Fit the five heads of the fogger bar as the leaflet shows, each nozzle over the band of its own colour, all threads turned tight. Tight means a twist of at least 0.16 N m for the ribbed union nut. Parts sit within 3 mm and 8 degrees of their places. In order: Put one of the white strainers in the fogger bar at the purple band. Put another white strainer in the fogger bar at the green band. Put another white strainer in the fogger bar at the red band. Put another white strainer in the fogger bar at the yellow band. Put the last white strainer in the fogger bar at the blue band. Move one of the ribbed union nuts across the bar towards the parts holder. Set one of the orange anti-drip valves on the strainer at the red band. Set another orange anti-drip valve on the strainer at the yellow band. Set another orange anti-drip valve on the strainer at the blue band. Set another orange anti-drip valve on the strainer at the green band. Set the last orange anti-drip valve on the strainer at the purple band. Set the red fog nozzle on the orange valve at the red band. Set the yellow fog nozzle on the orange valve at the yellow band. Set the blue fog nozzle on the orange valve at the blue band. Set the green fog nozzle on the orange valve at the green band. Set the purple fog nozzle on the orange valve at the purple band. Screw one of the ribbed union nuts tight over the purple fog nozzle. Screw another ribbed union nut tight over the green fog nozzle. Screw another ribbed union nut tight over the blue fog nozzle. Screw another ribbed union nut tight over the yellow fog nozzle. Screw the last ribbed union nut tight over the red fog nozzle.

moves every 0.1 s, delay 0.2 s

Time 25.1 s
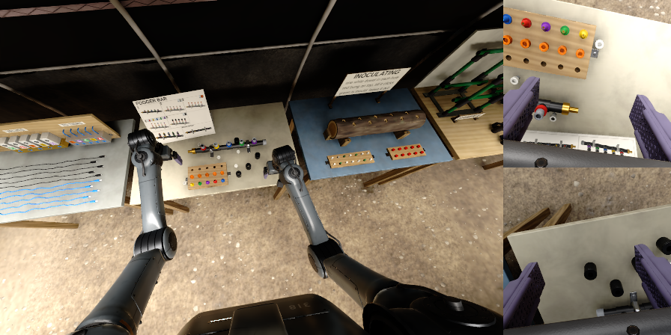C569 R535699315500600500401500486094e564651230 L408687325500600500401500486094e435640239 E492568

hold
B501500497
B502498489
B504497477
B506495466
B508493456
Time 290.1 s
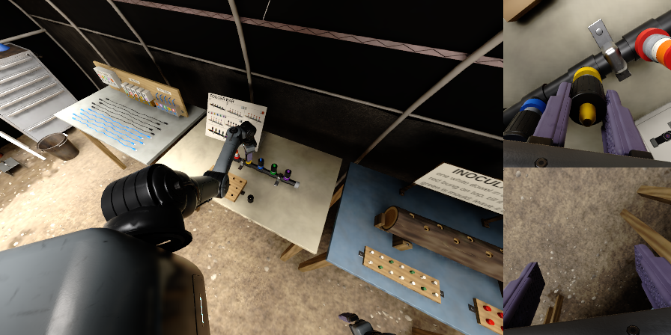C555 R586699218500600500471500596094e506651176 L494698413500600500487500599033e464637333 E573555

L499499500500554500500
L499499500501553500500
L499499500501553501500e492489515
L499499501500554501500e495493509
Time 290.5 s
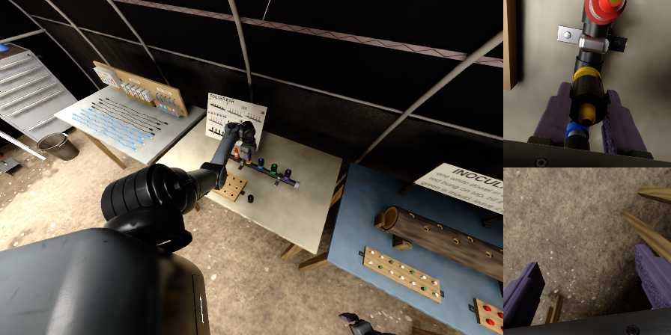C555 R586699218500600500471500596094e506651176 L494698413500600500564500577033e461632340 E573555

L499499501500554500500e499498502
L499499501500554500500e499500500
L499499501500553500500e499500501
L500499501500544500500e499500500
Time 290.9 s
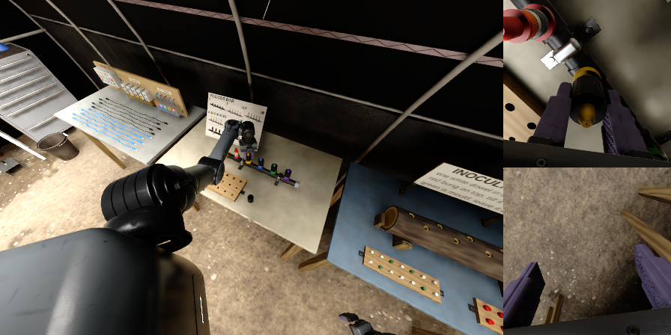C555 R586699218500600500471500596094e506651176 L494698413500600500600500505034e460630342 E573555

L500500500500536500500e499500500
L499500499500531500500e499500501
L499500500500528500514e499501500
L500500501500517500500
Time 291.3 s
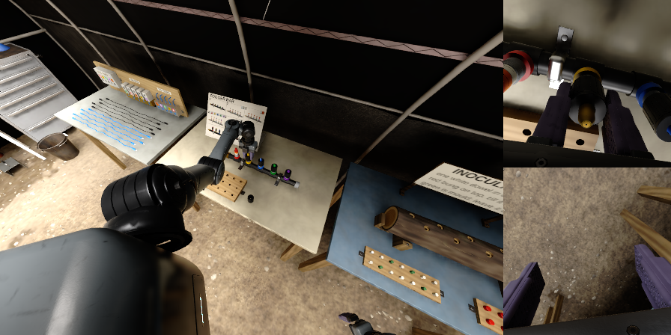C555 R586699218500600500471500596094e506651176 L494698413500600500586500450035e460630342 E573555

L500500500500504500500
hold
hold
hold
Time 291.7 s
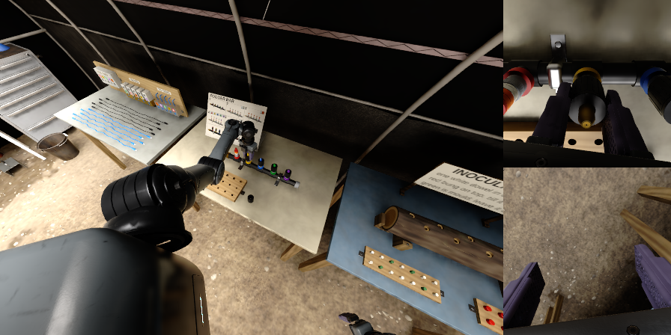C555 R586699218500600500471500596094e506651176 L494697413500600500579500438043e460630342 E573555

hold
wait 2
L500486500500482500500e514510486
L501472499500464500500e529514477
L502463493500459500500
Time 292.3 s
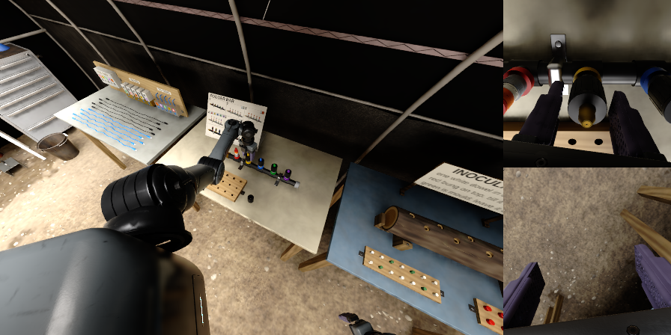C555 R585699218500600500471500596094e506650176 L494695413500600500585500447048e462632340 E573555

L501457489500459501500
L500464481500463501500
L500474474500468500500e521514466
L501483469499468500500e503521461
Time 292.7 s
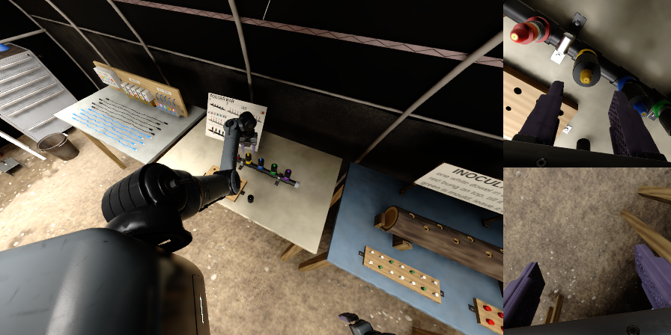C555 R586699219500600500471500596094e506651176 L494678408500600500600500505048e479636328 E573555

L502494460499464501500e490524456
L503505453500460501500e484523452
L504515452500459500500e481520452
L503521454500458500500e479516455
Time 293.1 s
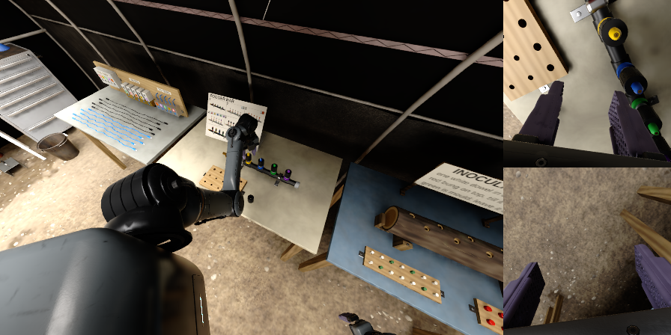C555 R586699218500600500471500596094e506650176 L495675391500600500583500556048e477645309 E573555

L502525457500458500500
L502528459500459500500
L502531461499459500500
L503534463499459500500
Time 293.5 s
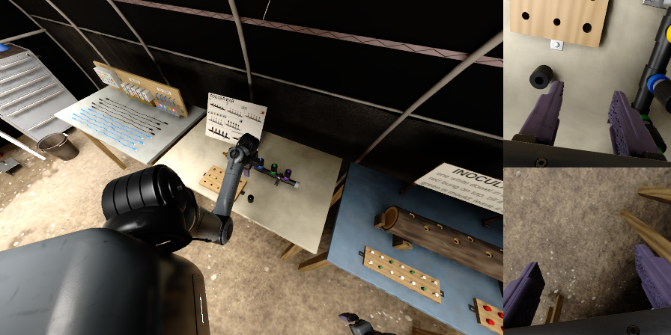C555 R586699218500600500471500596094e506650176 L497686371500600501532500595048e466652290 E573555

L503536466500459500500
L501535470500459500500
L501530479500459499500
L501523489500464499500
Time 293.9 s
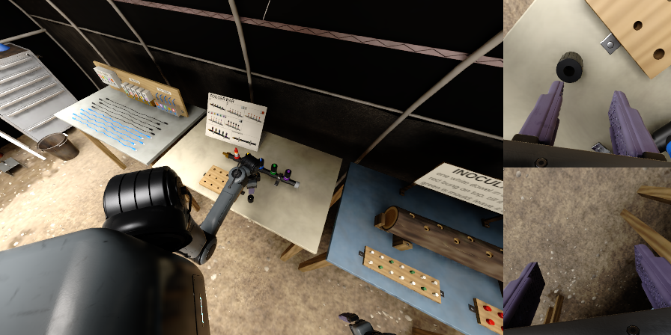C555 R586699218500600500471500596094e506650176 L498701356499600500469500595048e452652279 E573555

L501512496500479500500
hold
hold
hold
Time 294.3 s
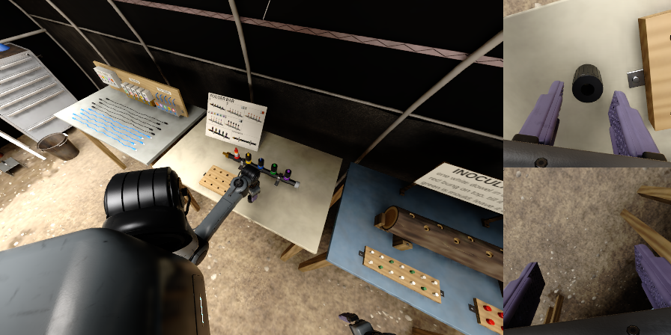C555 R586699218500600500471500596094e506650176 L498708353500600500439500579048e449652277 E573555

L500506499
L499513500
L499518500
L500519500
